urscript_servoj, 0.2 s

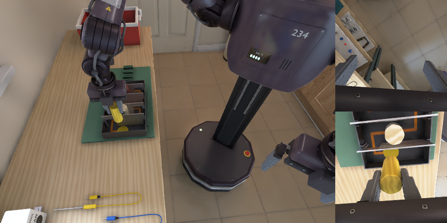R joints -34 127 20 104 -63 24 90, 461 -385 985, 0 0 -100, -61 79 0, 31. L joints 139 32 -122 108 -75 38 159, 451 149 1107, 0 0 -100, 0 100 0, 110. Torso joints 728. Base. Camera 690 -22 1500, -50 -31 -80, -54 84 1
servoj([-0.5990, 2.2248, 0.3559, 1.8178, -1.0929, 0.4214, 1.5779]) # right
rq_move(183) # right
servoj([2.4306, 0.5591, -2.1242, 1.8853, -1.3157, 0.6546, 2.7790]) # left
rq_move(0) # left
set_torso([0.728])
set_base([0.000, 0.000, 0.0000])

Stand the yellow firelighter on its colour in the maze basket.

servoj([-0.6704, 2.2184, 0.3536, 1.8094, -1.0381, 0.3773, 1.5881]) # right
rq_move(255) # right
servoj([2.4300, 0.5581, -2.1246, 1.8841, -1.3156, 0.6548, 2.7785]) # left
set_base([0.000, 0.000, 0.0002])
